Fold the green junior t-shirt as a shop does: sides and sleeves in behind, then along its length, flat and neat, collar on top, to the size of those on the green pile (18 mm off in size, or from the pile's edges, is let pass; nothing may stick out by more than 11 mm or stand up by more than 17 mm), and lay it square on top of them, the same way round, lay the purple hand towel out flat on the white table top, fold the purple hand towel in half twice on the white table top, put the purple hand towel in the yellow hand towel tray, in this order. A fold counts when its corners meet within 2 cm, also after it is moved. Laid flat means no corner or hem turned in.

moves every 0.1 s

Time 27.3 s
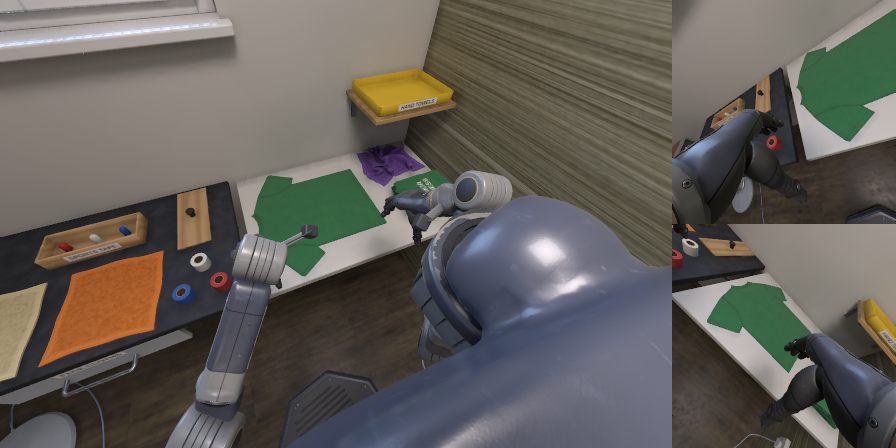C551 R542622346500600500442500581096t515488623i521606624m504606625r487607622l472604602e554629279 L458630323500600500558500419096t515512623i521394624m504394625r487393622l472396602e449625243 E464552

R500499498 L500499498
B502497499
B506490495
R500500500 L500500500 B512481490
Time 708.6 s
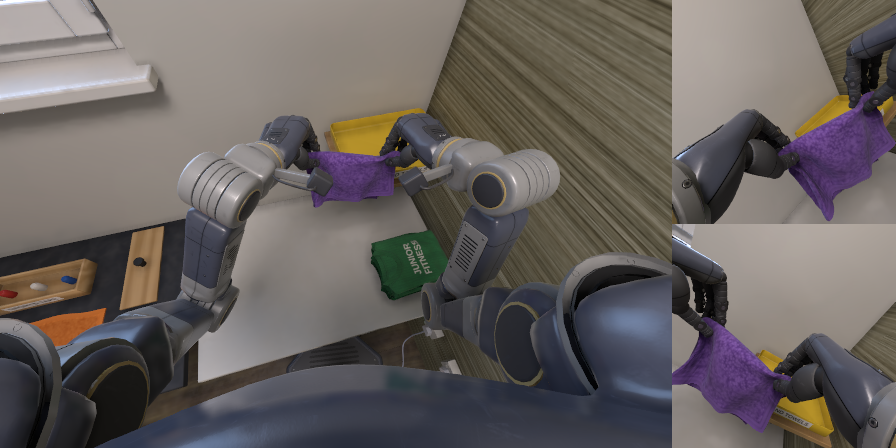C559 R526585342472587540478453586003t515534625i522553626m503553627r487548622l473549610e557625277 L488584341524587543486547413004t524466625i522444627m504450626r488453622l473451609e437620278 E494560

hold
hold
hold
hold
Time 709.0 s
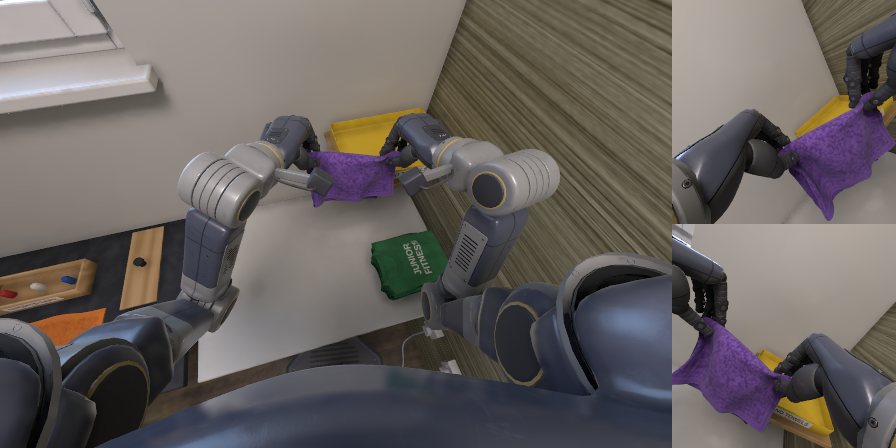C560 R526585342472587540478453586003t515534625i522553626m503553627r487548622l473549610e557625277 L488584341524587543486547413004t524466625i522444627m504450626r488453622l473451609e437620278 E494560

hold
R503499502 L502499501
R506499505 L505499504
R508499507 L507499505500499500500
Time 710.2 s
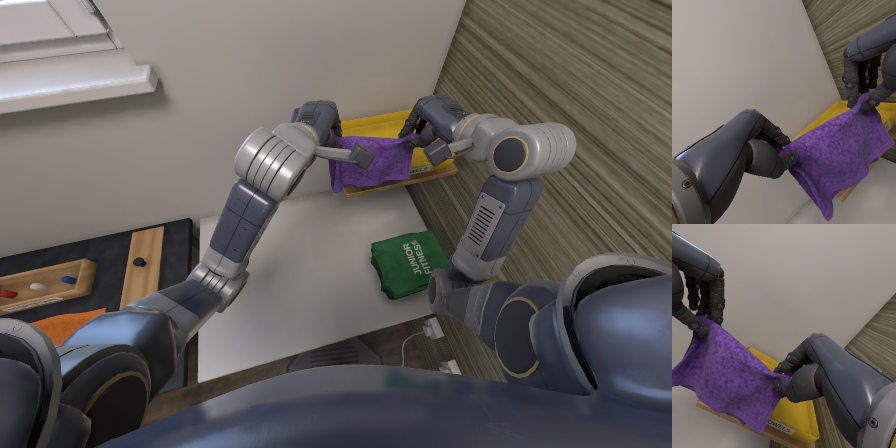C560 R538584355474588541477453585003t515534625i522553626m503553627r487548622l473549610e560623282 L500584351522587544490547412004t524466625i522444627m504450626r488453622l473451609e442615286 E494560

R514498515501500499500 L514499512501498500500
R514499516501500498500 L514499512500498500500
R514499517 L514499512500498500500
R514499517501501499500 L514499513500498500500
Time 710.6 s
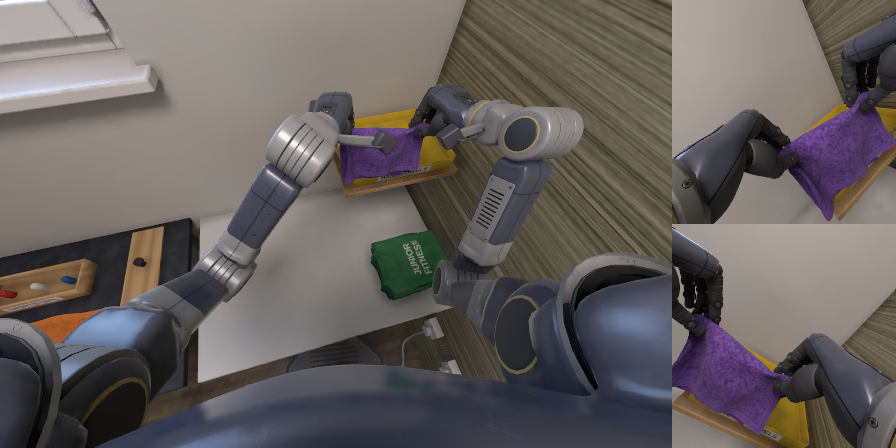C560 R544584363476588542476453585003t515534625i522553626m503553627r487548622l473549610e563621286 L507584358521587545492547412004t523466625i522444627m504449626r488453622l473451609e446612291 E494560

R515499517501501499500 L515500514500498499500
R515500518500500498500 L515500514501497499500
R514501519 L515501513501497500500
R514502518 L515501513500497500500
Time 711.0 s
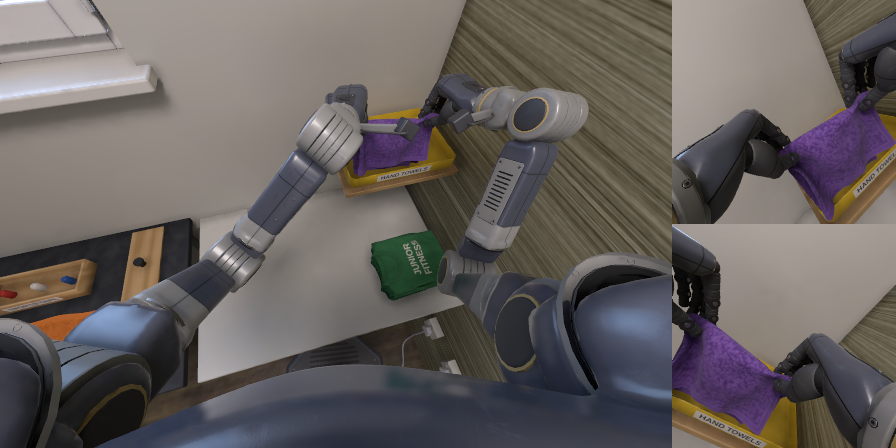C560 R551585371478588541475454585003t515534625i522552626m503553627r487548622l473549610e565618290 L514585364519587545496547412004t523465625i522444627m504449626r488453622l473451609e451608294 E494560

R513502517501500498500 L514502513499497500500
R512502516 L512502512
R510503515500500499500 L510503511500498500500
R508503513500500499500 L509504510500498500500
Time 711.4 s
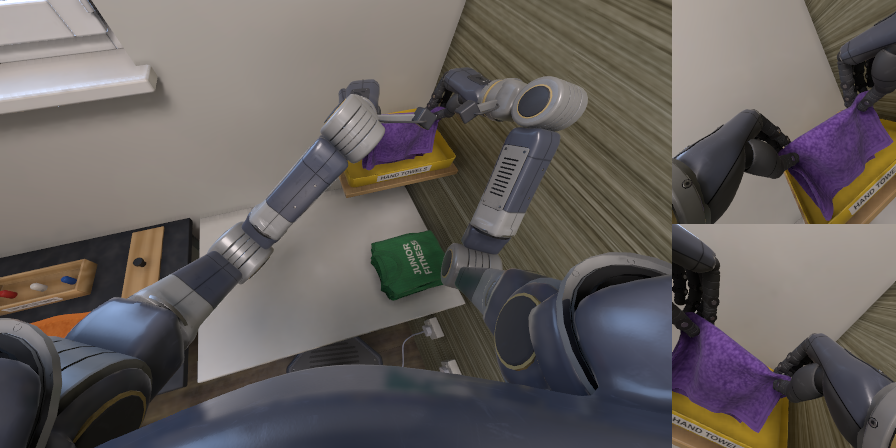C560 R556586379479589541474454585003t515534625i522552626m503553627r487548622l473549610e567616292 L519586370517588545499546411004t523466625i522444627m504449626r488453622l473451609e455604297 E494560

R507503511 L507504508
R506506509500500499500 L505506507500499500500
R505508507 L505508506499499500500e501497503
R504509506500500499500 L504510505e500498502
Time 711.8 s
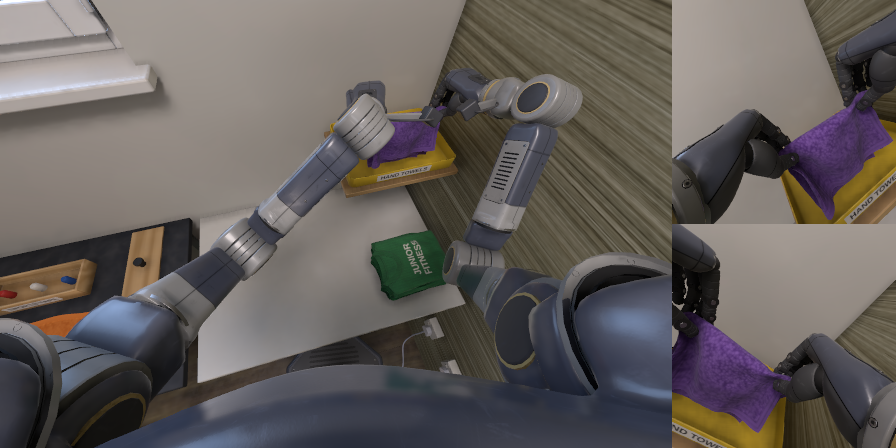C560 R559590384480589541473455585003t515534625i522552626m503553627r487548622l473549610e568615293 L523589374517588544500545411004t523466625i522444627m504449626r488453622l473451609e457603298 E494560

R503510505 L502510504500499499500
R501510504499500499500 L501510502500499499500
R501508503 L500508502499499500500
R500503501 L499504500
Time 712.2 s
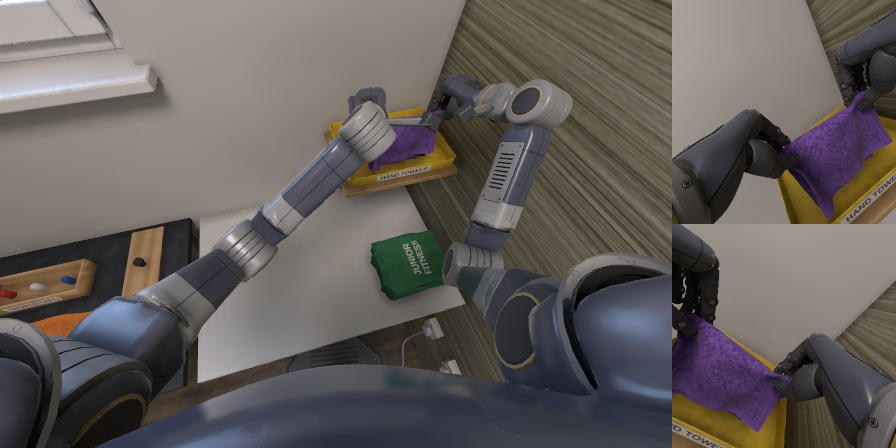C560 R560594386481590540472456586003t515534625i522552626m503553627r487548622l473549610e568615293 L524594376517588544501544410004t523466625i522444627m504449626r488453622l473451609e457603298 E494560

L499500499500500500500
hold
R499499498 L498499498
hold
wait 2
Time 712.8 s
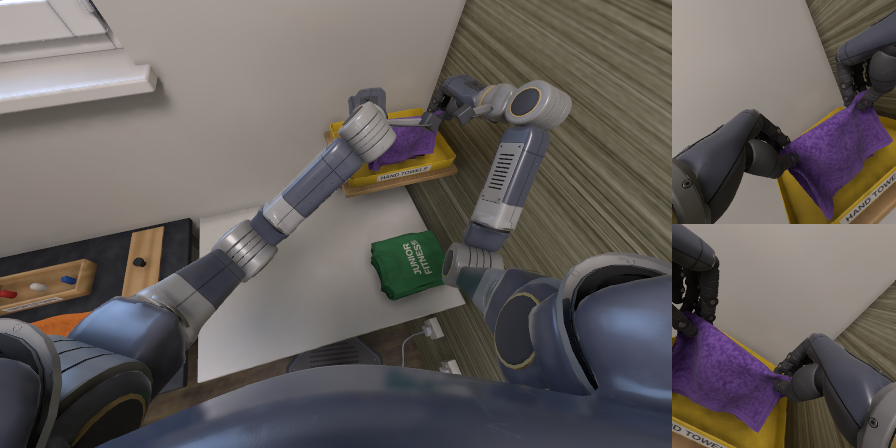C560 R560594386481590540472456586003t515534625i522552626m503553627r487548622l473549610e568616293 L524594376517588544501544410004t523466625i522444627m504449626r488453622l473451609e457603297 E494560

hold
hold
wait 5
R500497498 L499497497
R500494496 L499494496
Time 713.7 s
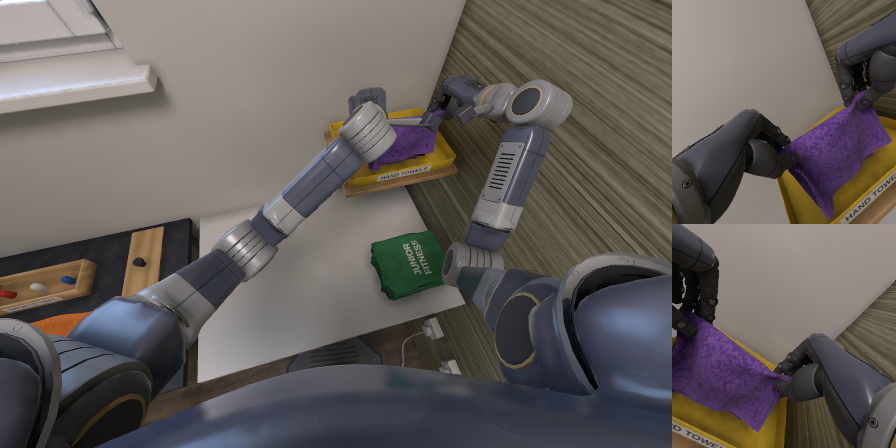C560 R561593386481590540472456586003t515534625i522552626m503553627r487548622l473549610e568616293 L524593376517588544501544410004t523466625i522444627m504449626r488453622l473451609e457603297 E494560

R500493494 L499493495
R501494493 L500494493
R501496493 L500497492
R501499492 L500499492
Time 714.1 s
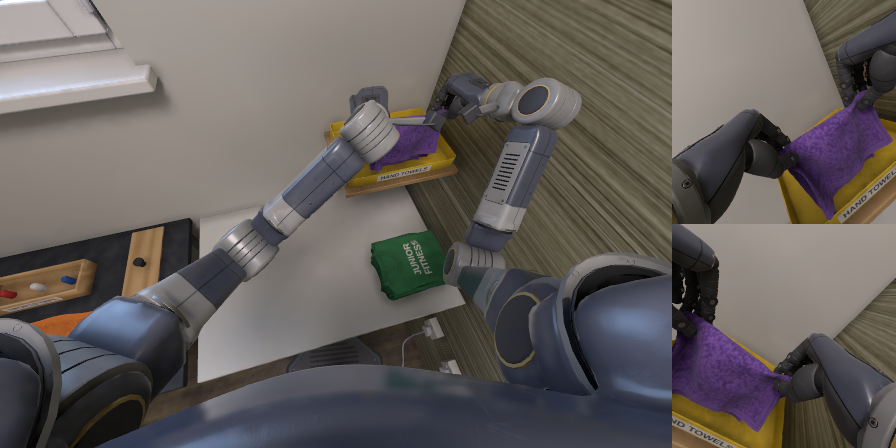C560 R561592383481590540472456585003t515534625i522552626m503553627r487548622l473549610e568615293 L524592373517588544501544410004t523466625i522444627m504449626r488453622l473451609e458603298 E494560

R501501493 L500501492
R501502494 L500501493
R500503496 L500502496
R499503499499500499500 L499504499499500500500
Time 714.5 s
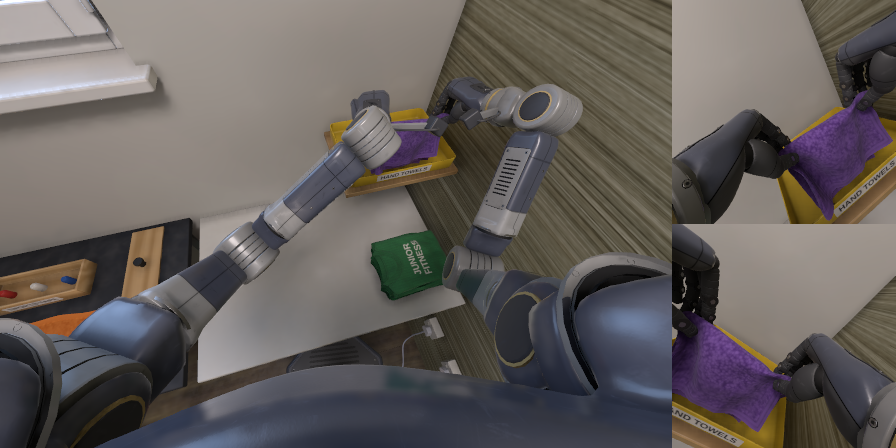C560 R562593382481590540472456586003t515534625i522552626m503553627r487548622l473549610e568617291 L525593372516589543501544410004t523466625i522444627m504449626r488453622l473451609e458604297 E494560

R499504501 L498505501
R498505503 L497504502499500500500
R497505504 L497504504
R497504505 L496504505
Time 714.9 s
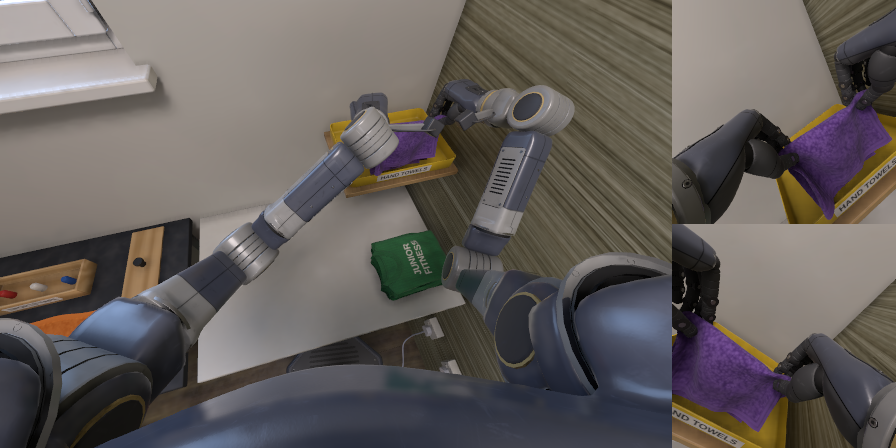C560 R561595383481590539472457586003t515534625i522552626m503553627r487548622l473549610e568617291 L524595374516589542501543410004t523466625i522444627m504449626r488453622l473451609e458604297 E494560

R497504506 L496504507
R497504508500501500500 L496504508
R496504509 L495504509
R496504510499500500500 L495504510
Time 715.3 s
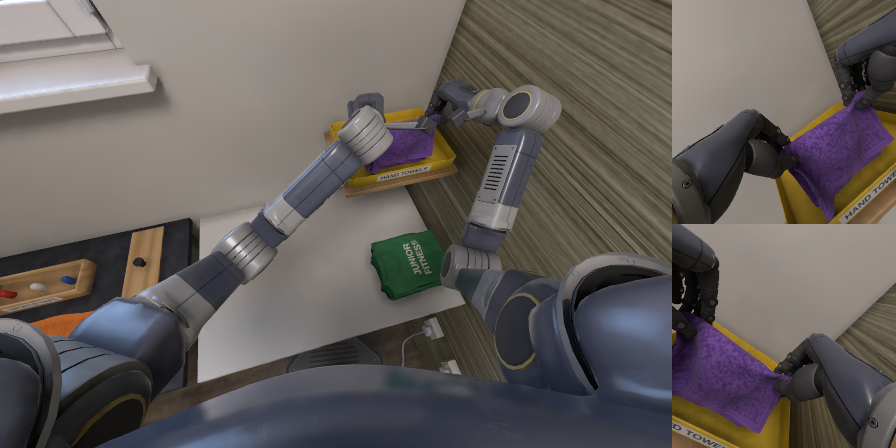C560 R560598388481590538473458586003t515534625i522552626m503553627r487548622l473549610e567616292 L523598378516589542501543410004t523466625i522444627m504449626r488453622l473451609e457604297 E494560

R496504511 L495504511499500499500
R496504511500500499500 L495504511
R496505511500500499500 L495505511499500500500
R496506511 L495506511
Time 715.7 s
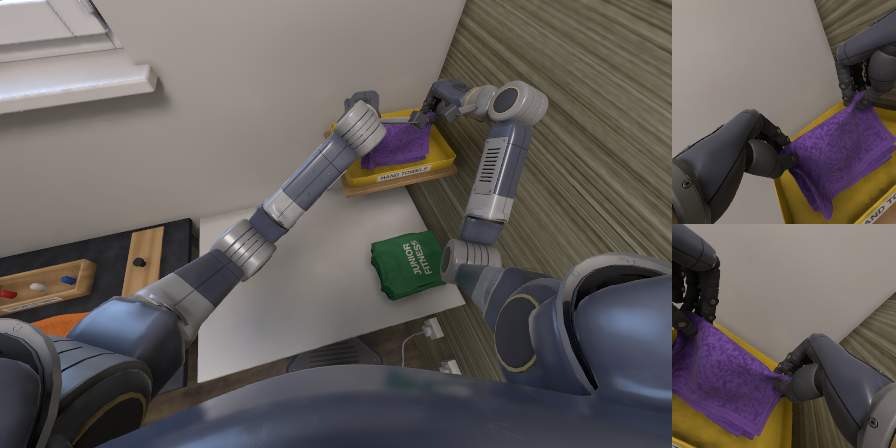C560 R558600393482591537472459587003t515534625i522552626m503553627r487548622l473549610e567615294 L522600383517590541501541409004t523466625i522444627m504449626r488453622l473451609e456603298 E494560

R496507512 L495507512
R496508512 L495508512
R496508511 L495509511
R495509511 L495509511
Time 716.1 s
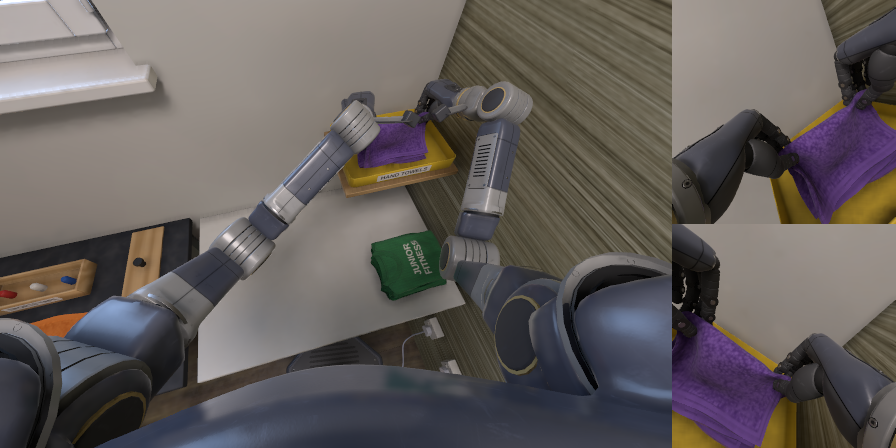C560 R557604399482591537472459587003t515534625i522552626m503553627r487548622l473549610e566614296 L520605389517590541501541409004t523466625i522444627m504449626r488453622l473451609e456603298 E494560

R495509511 L494509511
R496509511 L495509511
R496509510 L495510510
R497509509 L496509509
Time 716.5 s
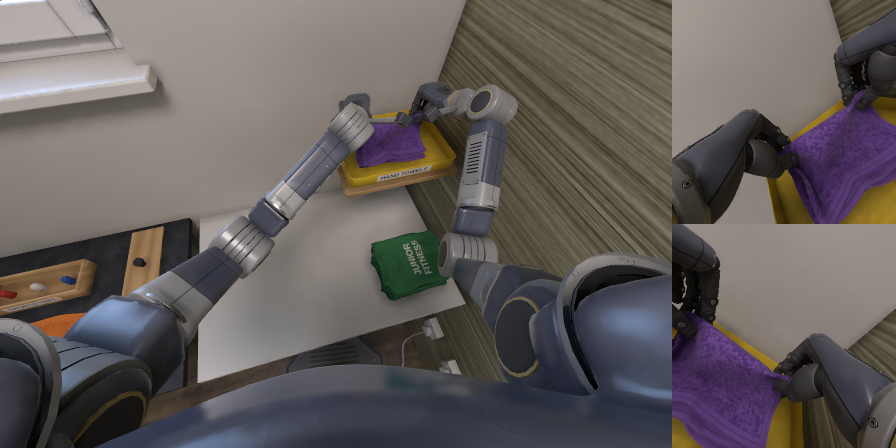C560 R555609404482591537472459587003t515534625i522552626m503553627r487548622l473549610e565613297 L519609395517590541501541409004t523466625i522444627m504449626r488453622l473451609e456602299 E494560

R498505505 L497505505
L498501500
R499499498
hold
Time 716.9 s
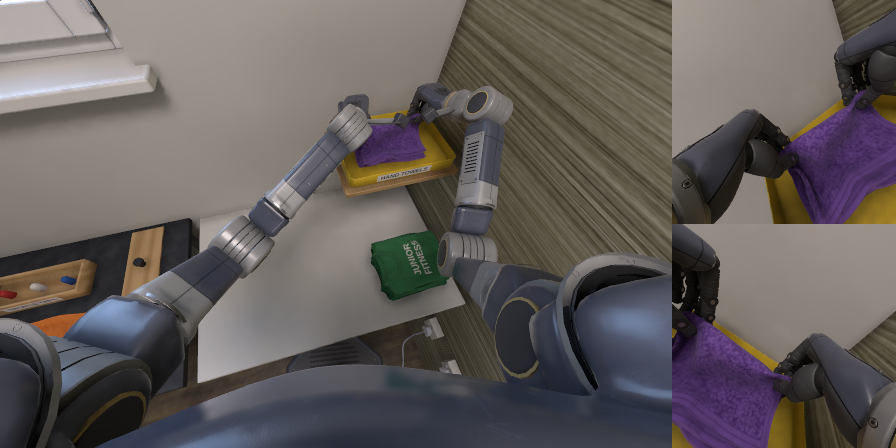C560 R555610406482591537472459587003t515534625i522552626m503553627r487548622l473549610e565613298 L519610396517590541501541409004t523466625i522444627m504449626r488453622l473451609e456602299 E494560

L498499499
R499501500 L498501501
R499503502 L498503502e498496504
R498505504499500500500 L497505503
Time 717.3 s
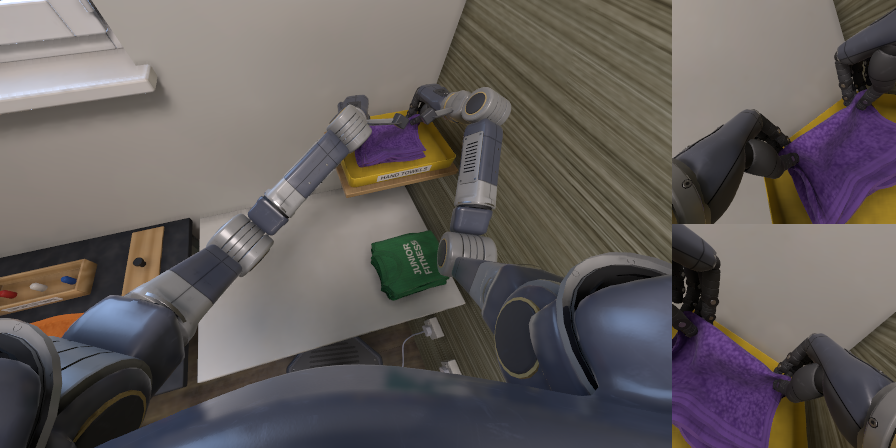C560 R555611407482591537472459587003t515534625i522552626m503553627r487548622l473549610e565612298 L518611397517590541501541409004t523466625i522444627m504449626r488453622l473451609e455602299 E494560

R497506505 L496506505499500500500
R497506505 L497507505
R497507506500500499500 L497508505
R498509506499501499500 L497509505499500500500
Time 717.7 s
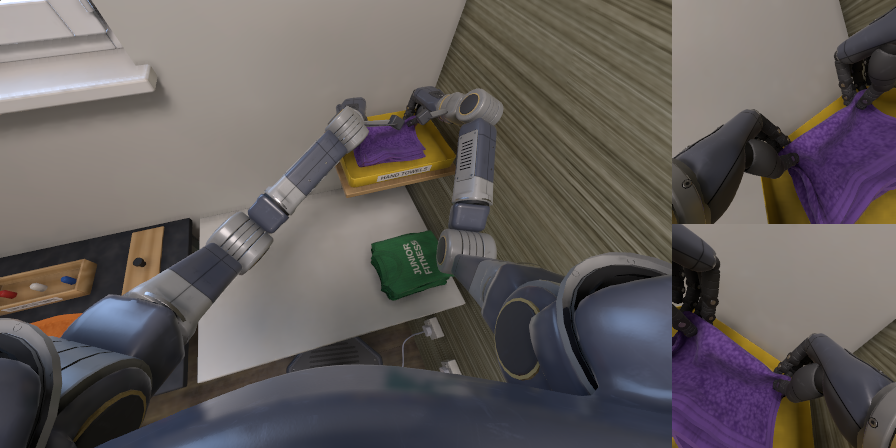C560 R554615410482592536472460587003t515534625i522552626m503553627r487548622l473549610e565612299 L517615400517590539501540408004t523466625i522444627m504449626r488453622l473451609e455601300 E494560

R497510506 L497510506
R497511506499500499500 L497510506499500500500
R498510506498500499500 L497511505498500500500
R498510504498500499500 L497511504497500500500
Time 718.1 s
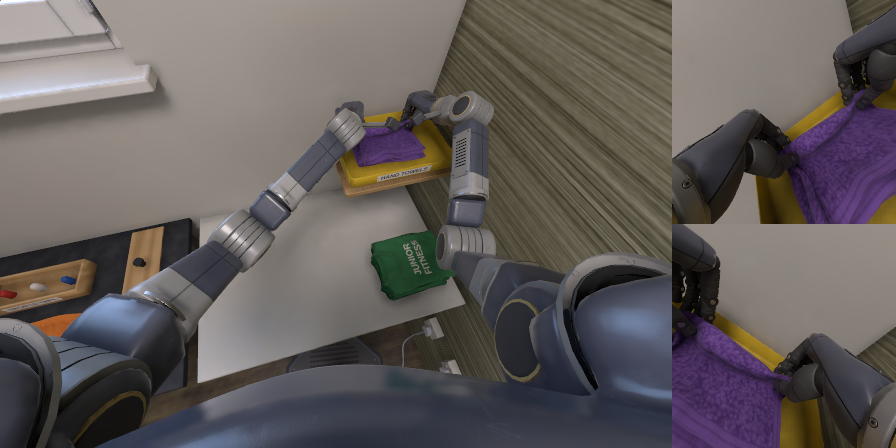C560 R553620413483593533472463589003t515534625i522552626m503553627r487548622l473549610e564610301 L517620403517591537501537407004t523466625i522444627m504449626r488453622l473451609e456600301 E494560

R498510503498500499500 L497510503497500500500
R498509502497500499500 L498509502497499500500
R499508501497500499500 L498508500497499500500
R499507500497500499500 L498507499497500500500
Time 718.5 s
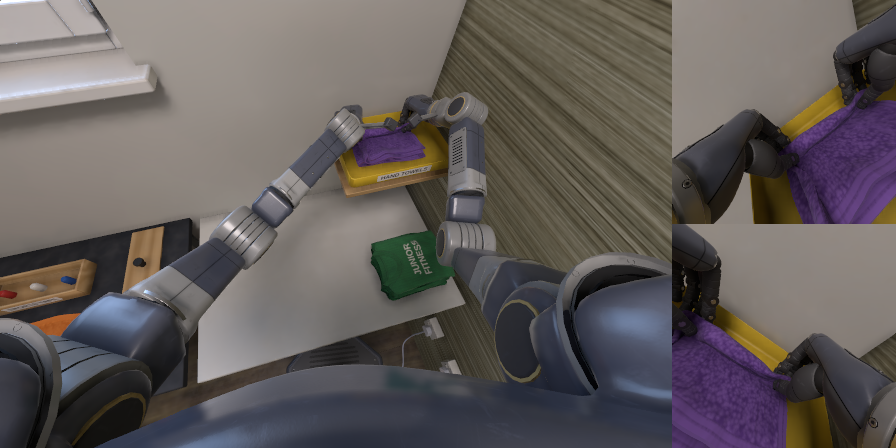C560 R553625414484594529471467590003t515534625i522552626m503552627r487548622l473549610e564609303 L516624404517593533501533406004t523466625i522444627m504449626r488453622l473451609e458598302 E494560

R499505499498500499500 L498507499
R499504498 L499504499498500500500
hold
L499502498
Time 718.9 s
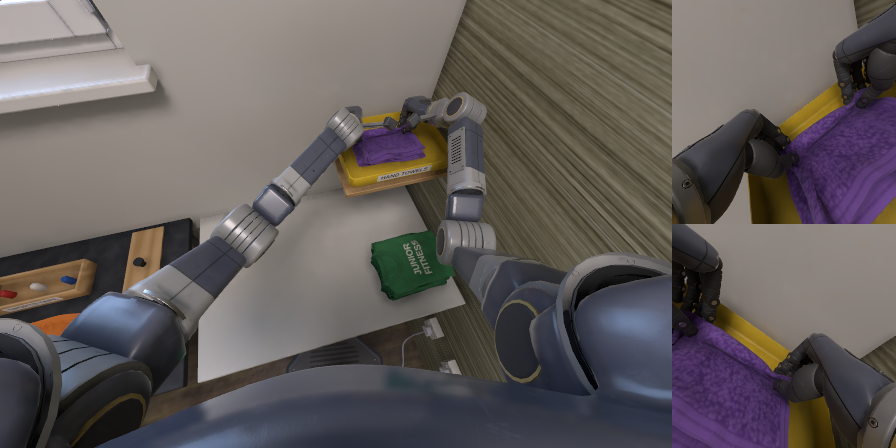C560 R553625414484595528471468590003t515534625i522552626m503552627r487548622l473549610e564608303 L516625404517594531501531405004t523466625i522444627m504449626r488453622l473451609e458597302 E494560

hold
Rt503530488m502489494l499500500 Lm501509495
Rt502520492i498491496m501497496r500506501l498506501 Lt495481493i498511496m500501498r499493501l498494501
Rt501500498i499509500m501513500r499517501l497518501 Lt493500498i499494499m500487500r499483501l498485501
Rt500486499i499519500m501520499r500528501l500525500 Lt492514499i499483499m500482499r499475500l499475500
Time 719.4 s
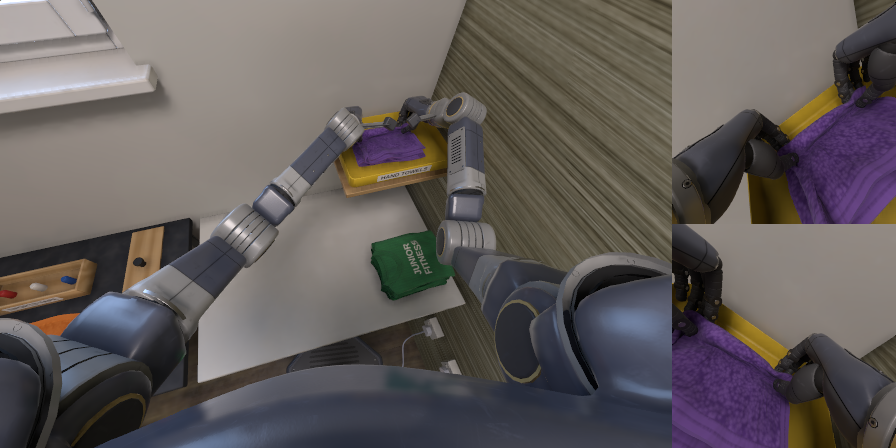C560 R553626414484595528471468590010t515535624i522559627m503560627r487558623l470560611e564608303 L516626404517594531501531405011t522466624i521439627m504441626r487442623l471441610e458597302 E494560

Rt500482500i499520499m501516499r500520500l501519499 Lt492517500i500481499m500479499r501481500l501481500
R499500499t500481500i499518497m500513498r501509498 Lt493518500i500485497m500483498r501491499
Rt499484500i499507499m500505499r501504498l501506499 Lt494516500i500494498m500492499r500494499l501494499
Rt498486500i500501500 Lt494514500i500500499m500499500r500496499
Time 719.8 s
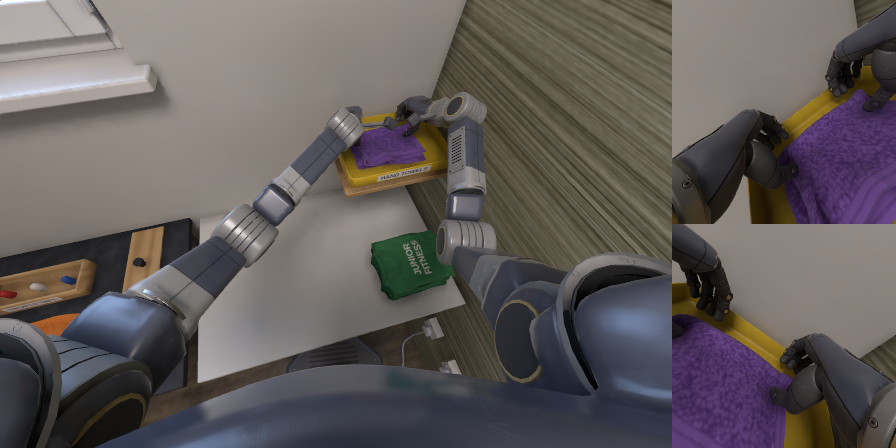C560 R553625414484595528471468590041t517520623i521577625m504575625r488574622l472576609e564608303 L516625404517594531501531405042t516479623i521423625m504423625r488426622l472424610e458597302 E494560

Rt497488500 Lt495512500i500502501
Ri500498500 Lt495510500
Rt496491501 Lt495509500m500501500
Rt496493501
Rt495494501 Lt495508501
Lt495507501
R499503498499500499500t495495501
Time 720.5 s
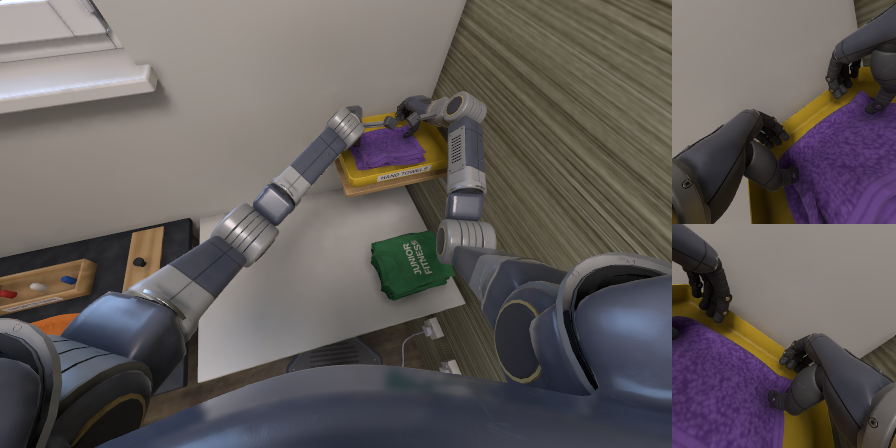C560 R553625414484595528471468590044t517516624i521575625m504575625r488576621l472578609e564608304 L517625405517594531502531405044t515483624i521425626m504425625r488424621l472423609e459597302 E494560

R499502499498500499500t495495501 L498502499499500500500t495506501
R499500500497500499500t494495501 L498500500497500500500
R500498501496500498500t495496501 L497498501496500501500
R500495501496499498500 L497496501495500501500t496504500
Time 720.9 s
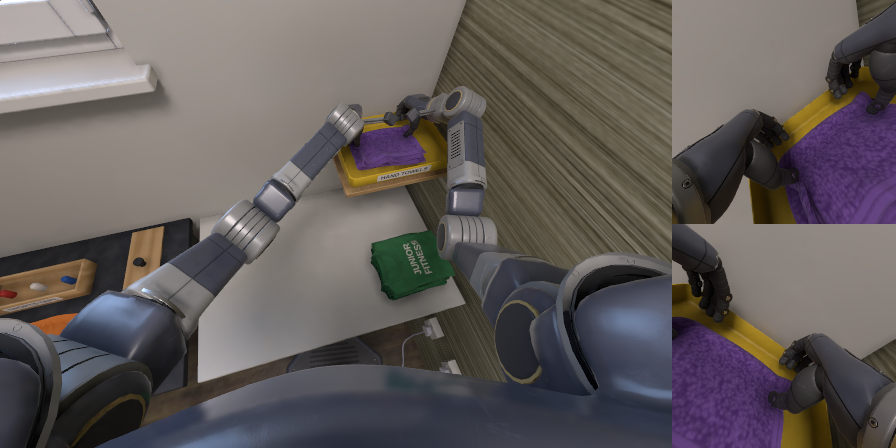C560 R553625415486596524471473592045t515515625i521575625m504575625r488576621l472578609e564606306 L516625405517595527502527404046t514485625i521425626m504425625r488424621l472423609e459595304 E494560

R499492500496499499500t496498500 L498492500496501500500
R498488500497500499500t497500499 L499489500497501500500t498500500
R498485500498500499500 L499485500498500500500t500499500
R498483499t502503499 L500483499t502496500
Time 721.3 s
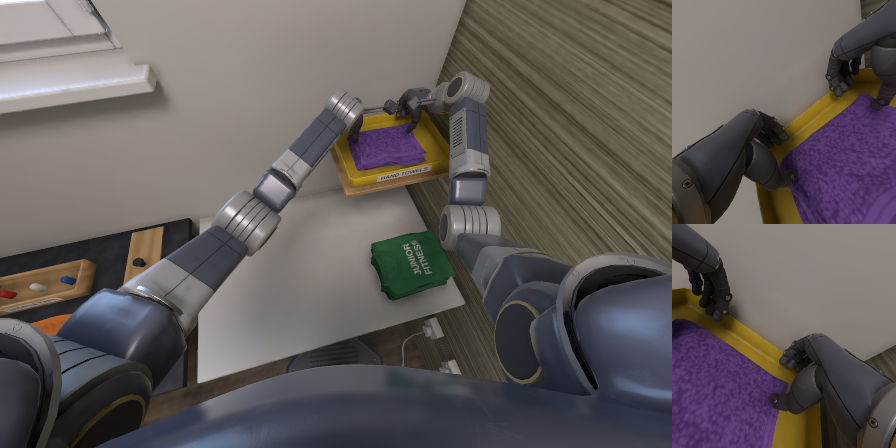C560 R553620415488597519470478593046t511514625i521575625m504575625r488576621l472578609e564602309 L516621405517596522501522402047t511487625i521425626m504425625r488424621l472423609e460591305 E494560

R498484497t503504500 L500484497499500500500t503495500
R499485496500500500500t503503500 L500485496t503496500
R500487494t502502500 L500487494
R501488492 L500488492
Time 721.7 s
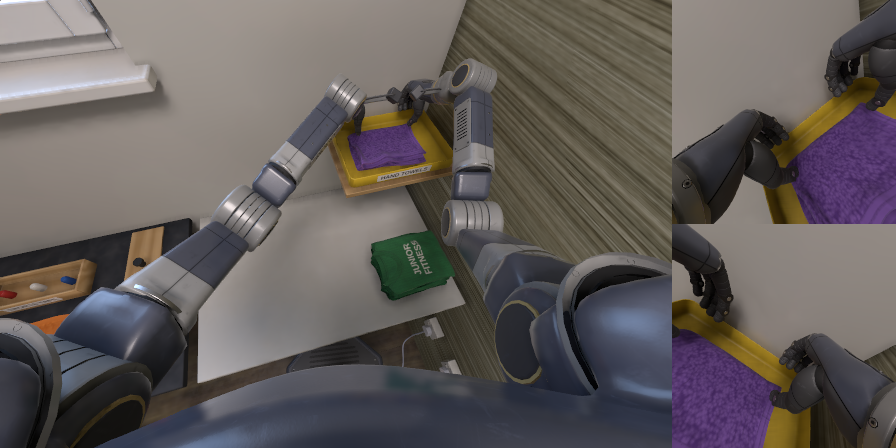C560 R553614414488598518470479593042t514518624i521575625m504575625r488576621l472578609e565600310 L516614404516596521501521402043t514482625i521425626m504425625r488424621l472423609e461589306 E494560

R501490491 L500489491
R501491491 L500491490
R501493491 L500493491
R500494493 L500495493
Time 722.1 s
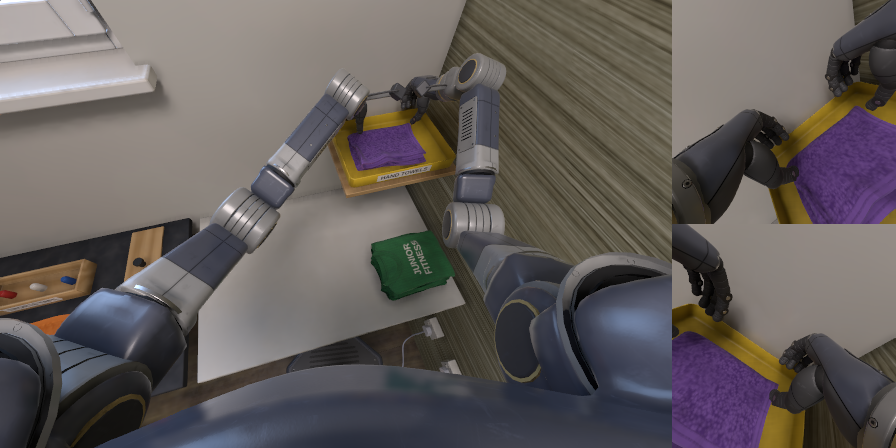C560 R554611411488598518470479593042t515518624i521575625m504575625r488576621l472578609e566602309 L517611401517596521501521402042t515482625i521425626m504425625r488424621l472423609e460590306 E494560

L500497496
R499498498
L499499498
hold
R499499498
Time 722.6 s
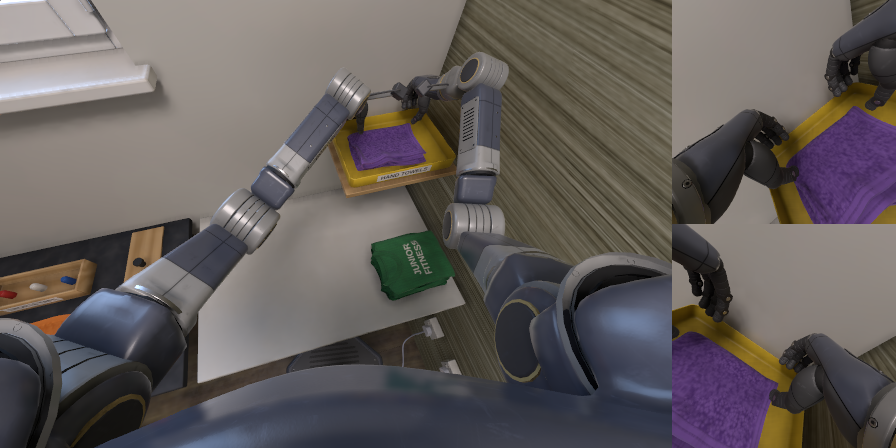C560 R554610410487598518470479593042t515518624i521575625m504575625r488576621l472578609e566602309 L517610400516596521501521402042t515482625i521425626m504425625r488424621l472423609e460591306 E494560

hold
hold
hold
R498498498 L498498498
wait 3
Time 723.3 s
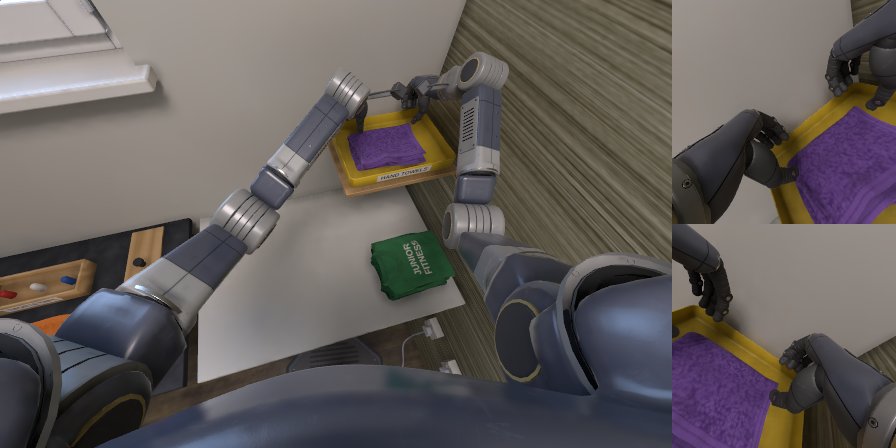C560 R554610410487598518470479593042t515518624i521575625m504575625r488576621l472578609e566602309 L517610400517596521501521402042t515482625i521425626m504425625r488424621l472423609e460591306 E494560

R500498494499500499500t500492500i500509500m500509500r500508500l500509500 L499499497501501499500t500501499i500498500m500498500r500498500l500498500
R501497489t500489500i500512500m500511500r500511500l501509501 L500499495501502499500
R501497486499501499500i500510500 L500500493501502500500
R501497484l501502500 L501500492501502500500
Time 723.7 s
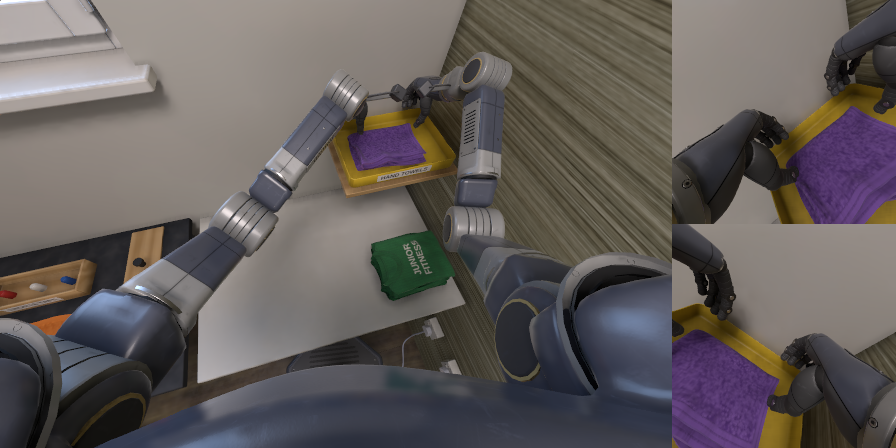C560 R555609407489598517471480594061t515509624i521586625m504585625r488586621l473587610e566603307 L517610399518596522499522402045t514483624i521423626m504423625r488423621l472421609e459592305 E494560

R501497483498501500500l500502499 L501500491501503499500
R502497482498501500500 L501500491502503499500
R501498481498501499500l499503499 L501501492502503500500
R501498480498501499500l499503499 L502501492501504500500
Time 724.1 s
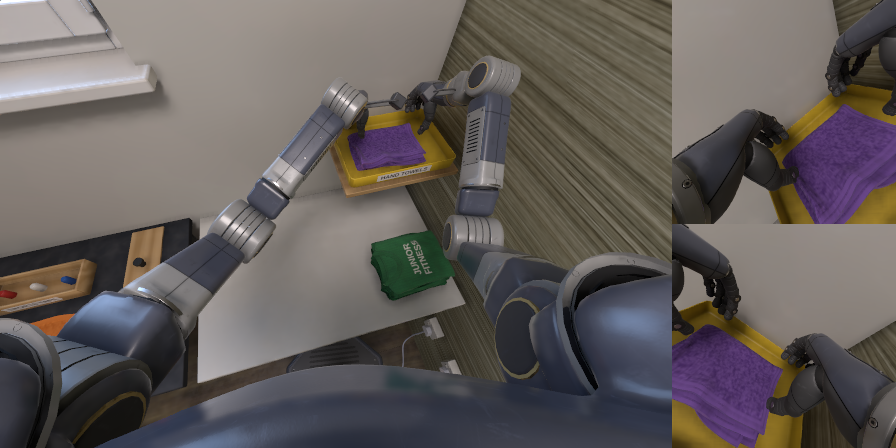C560 R556608399490598515472483594064t515507624i521586625m504586625r488587621l473586610e567607304 L518610396519595523495524403045t514483624i521423626m504423625r488422621l472421609e457596303 E494560

R501498478498501499500 L502501491501504499500
R501498477498501499500 L501503490502504499500
R500499477497501499500 L501502490502504499500
R500499477497502499500e504506491 L501503491502504499500
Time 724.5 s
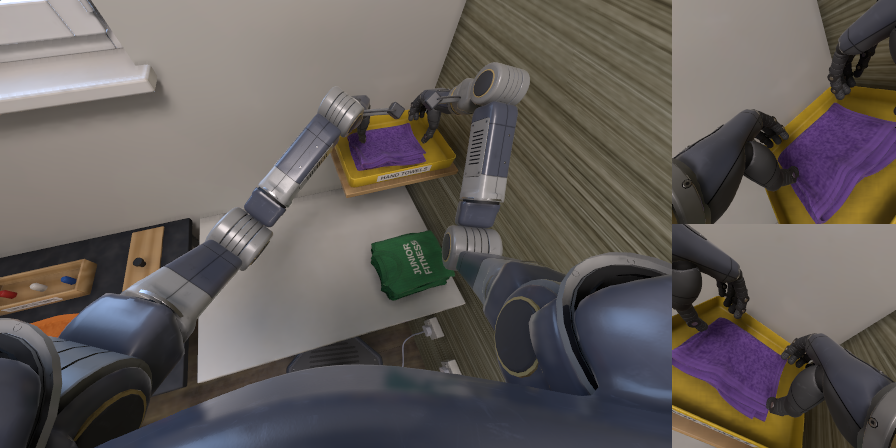C560 R556608390491599512474486595064t515507624i521586625m504586625r488587621l473586610e567610300 L520611392522595524489527404045t514483624i521423626m504423625r488422621l472421609e455599301 E494560

R500500475498502499500 L501503491502504500500
R499501472497502499500 L501504491502504500500
R497503471497503499500 L501504491502504499500e493505497
R497504471497503498500 L500505491502504499500
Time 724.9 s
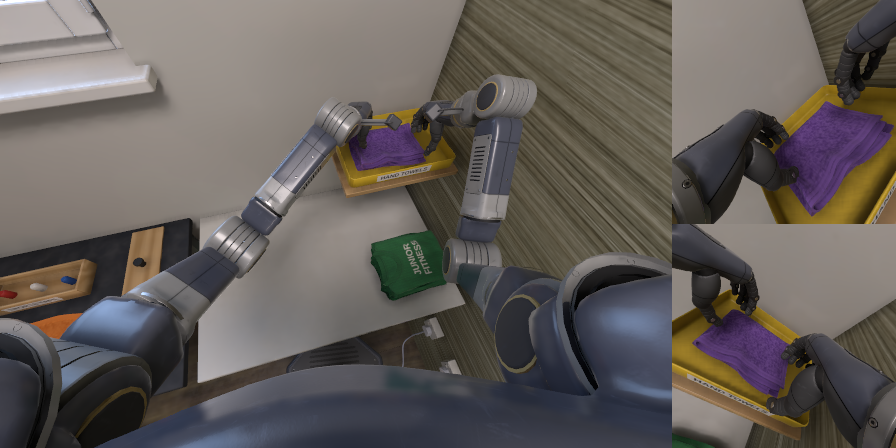C560 R556609378493599509477490597064t515507624i521586625m504586625r488587621l473586610e567615294 L521614389523594525484529406045t514483624i521423626m504423625r488422621l472421609e452603299 E494560

R497506475497502498500 L500506491502503499500
R497507480497502499500 L501509491502503500500
R498509488498502499500 L501509492502503500500
R499512494 L500510493502502499500
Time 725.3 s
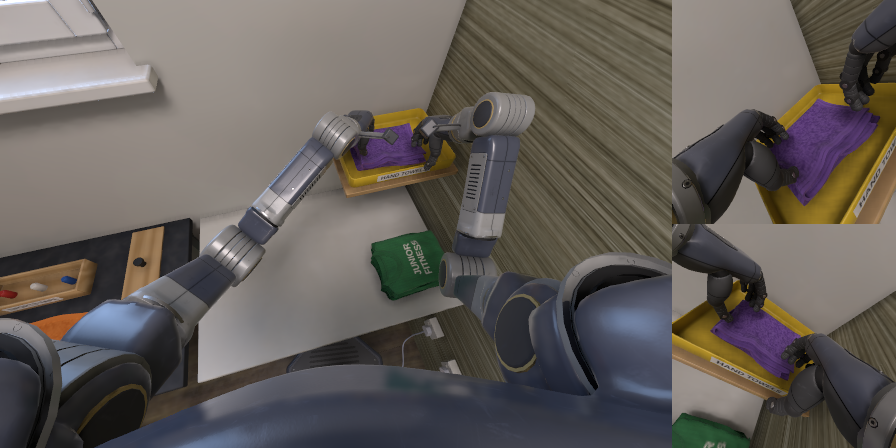C560 R556613370495600505481494598064t515507624i521586625m504586625r488587621l473586610e566619289 L522617386525593527479532408045t514483624i521423626m504423625r488422621l472421609e451606296 E494560

R499517497 L500509495502502499500
R499520498 L500509496501502500500
R499520498 L499508498
R499518498 L499508498
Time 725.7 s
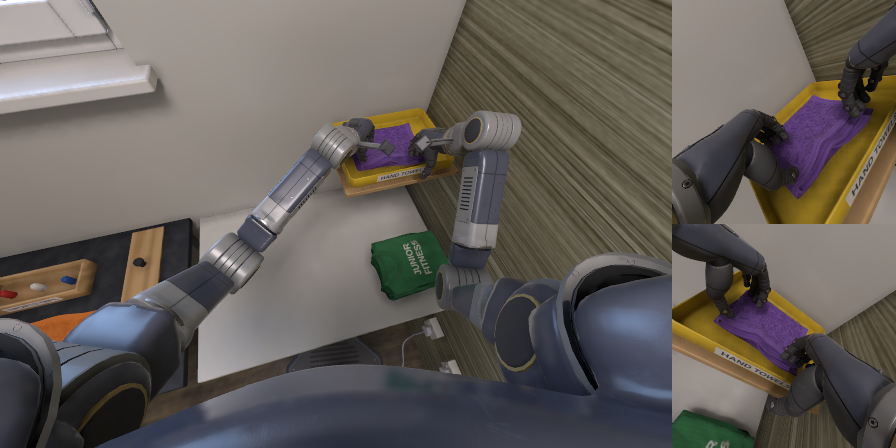C560 R556621369496600505481494598064t515507624i521586625m504586625r488587621l473586610e564622283 L522622385526592528477534409045t514483624i521423626m504423625r488422621l472421609e450609293 E494560

R499516498 L499507498
R499514499500501500500 L499506499
R499512499 L499506499t501501501
R499509499 L499506498
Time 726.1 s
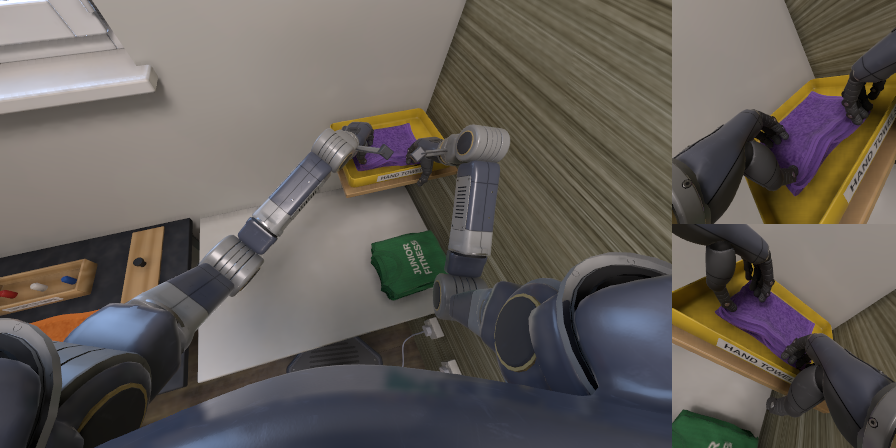C560 R556628369495600505481495598064t515507624i521586625m504586625r488587621l473586610e562624280 L522624385526592528477534409043t515481624i521423626m504423625r488422621l472421609e450610293 E494560

R499505499 L499504498
Lt500505501
R500500498
Lt500507500
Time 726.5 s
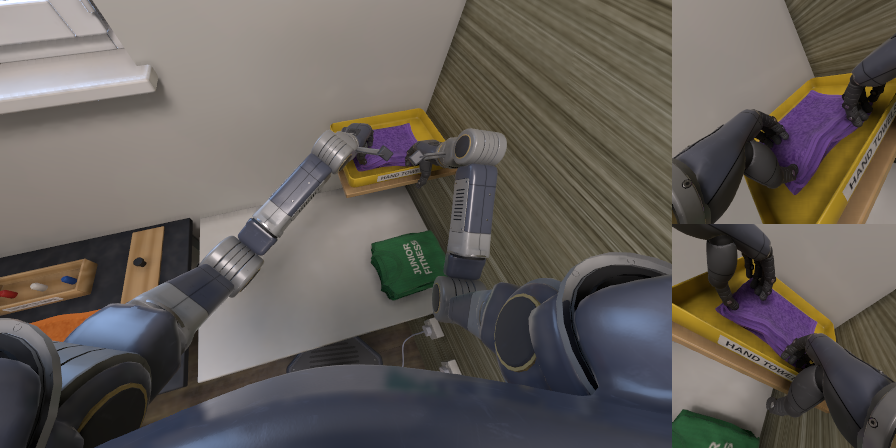C560 R556629369496600505481495598064t515507624i521587625m504586625r488587621l473586610e562624279 L522625385526592528477534409042t515480625i521423626m504423625r488422621l472421609e450610292 E494560

R499499499
R499499499 Lt500508500
hold
Lt500507501
R499499500 Lt500507501
R499498501 Lt500507501
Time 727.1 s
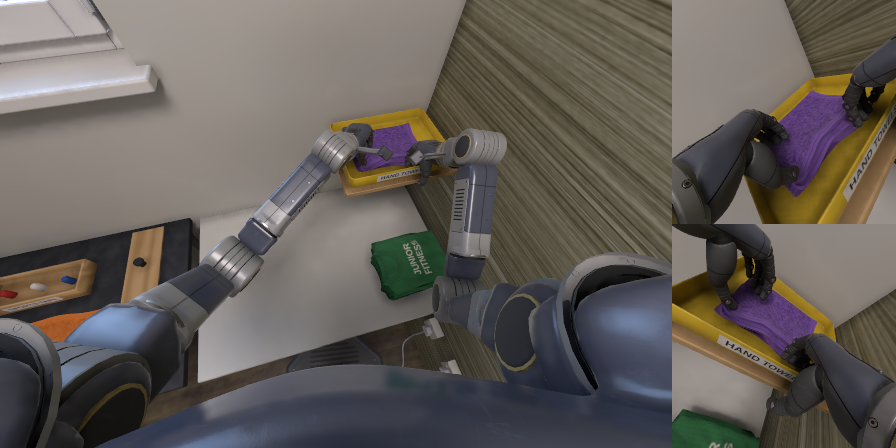C560 R556629370496600505481495598064t515507624i521587625m504586625r488587621l473586610e562624279 L522625385526592528477534409045t515483625i521423626m504423625r488422621l472421609e450610292 E494560

R498498502 Lt500507500
R498500501 Lt500507500
R499502500
Lt499507500
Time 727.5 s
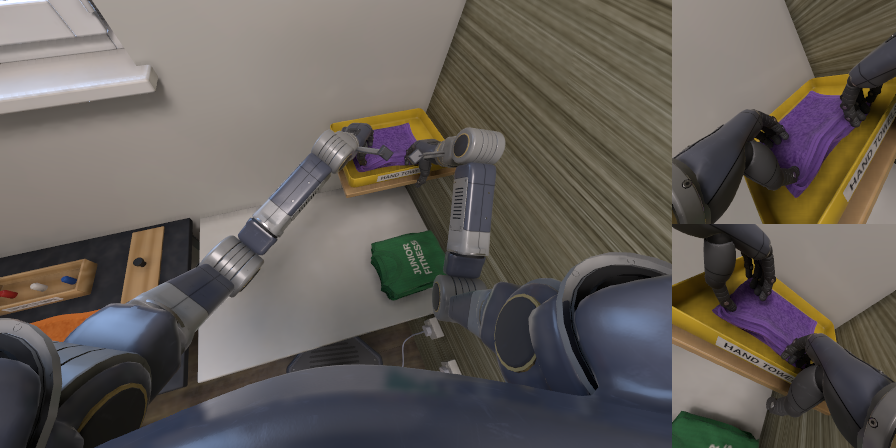C560 R556630370496600505481495598064t515507624i521587625m504586625r488587621l473586610e562624279 L522625385526592528477534409045t516483624i521423626m504423625r488422621l472421609e450610292 E494560

R500501499
R502500500
R503500500m500501500
R503500500
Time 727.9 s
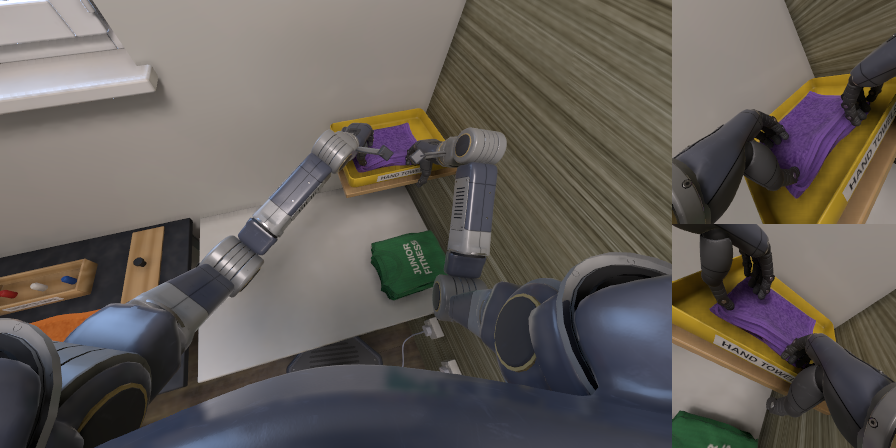C560 R557630371496600505481494598064t515507624i521587625m504587625r488587621l473586610e562624280 L522625385527592528477534409046t516484624i521423626m504423625r488422621l472421609e450610293 E494560

R503500501
R503500501
R503500500 Lt498506501
R503500500
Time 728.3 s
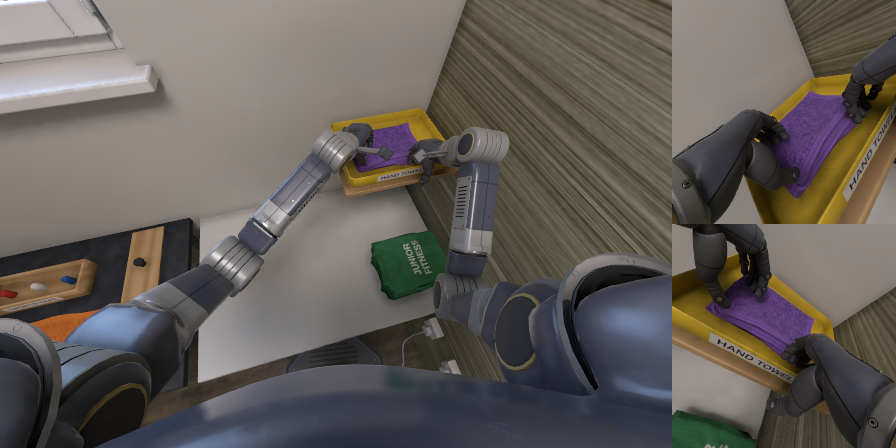C560 R558630371495600505481494598065t515507624i521587625m504587625r488587621l473586610e563623280 L522625385527592528477534409046t516484625i521423626m504423625r488422621l472421609e450610293 E494560

R503500501m499500501
R503500501
R503500501 Lt498506500
R503500501
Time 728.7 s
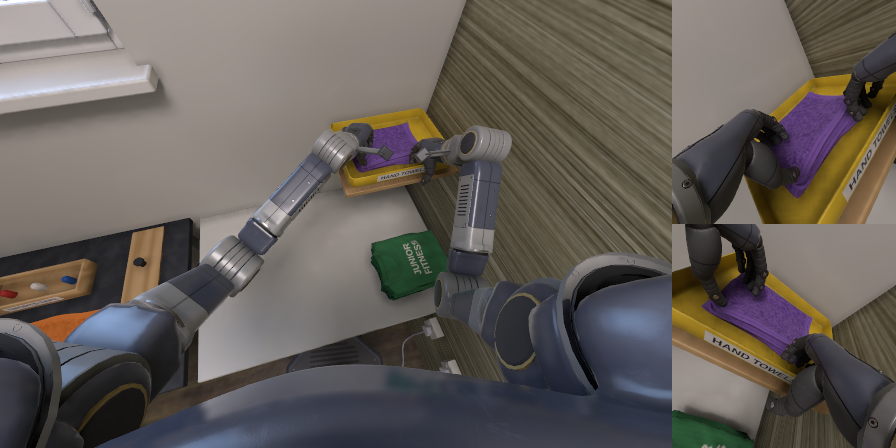C560 R560630372495600505481494598064t515507624i521586625m504587626r488587621l473586610e563623281 L522625385527592528477534409046t515484625i521423626m504423625r488422621l472421609e450610293 E494560

R503500500m499499500
hold
L499503499
hold
Lt498505499
R499498499
